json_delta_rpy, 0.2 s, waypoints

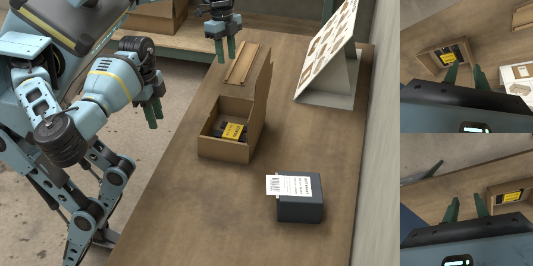R 414 -216 174, 20 0 -98, 0 100 0, 35. L 518 118 200, 17 -14 -98, 51 86 -3, 35. Base. Camera 915 -1448 1119, -24 77 -60, 96 29 0

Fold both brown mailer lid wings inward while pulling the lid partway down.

{"right": {"position": {"x": 9.8, "y": 2.6, "z": 3.0}, "rotation": {"roll": 0.6, "pitch": -0.7, "yaw": 4.3}}, "left": {"position": {"x": 5.6, "y": 4.5, "z": 1.3}, "rotation": {"roll": -0.9, "pitch": -0.7, "yaw": -3.5}}, "base": {"forward": 0.1, "left": 1.0, "turn_left": -0.2}}
